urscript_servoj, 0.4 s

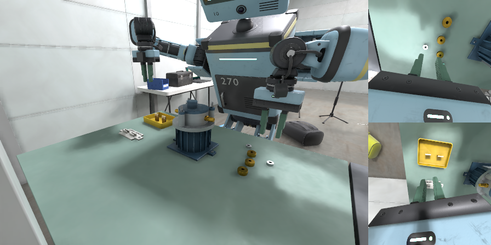R joints 146 62 -101 118 -73 96 38, 429 -297 221, -1 0 -100, -30 95 0, 18. L joints 115 56 -84 125 89 -93 69, 418 236 110, 1 -1 -100, 0 -100 1, 31. Torso joints 381. Base. Camera 915 335 311, -71 -61 -36, -65 76 -1
servoj([2.5413, 1.0823, -1.7542, 2.0553, -1.2671, 1.6778, 0.6637]) # right
rq_move(214) # right
servoj([2.0022, 0.9831, -1.4658, 2.1869, 1.5608, -1.6234, 1.2049]) # left
rq_move(183) # left
set_torso([0.381])
set_base([0.000, 0.000, 0.0000])

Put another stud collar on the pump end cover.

servoj([1.8843, 1.0295, -1.5173, 2.1890, 1.4227, -1.5308, 1.1632]) # left
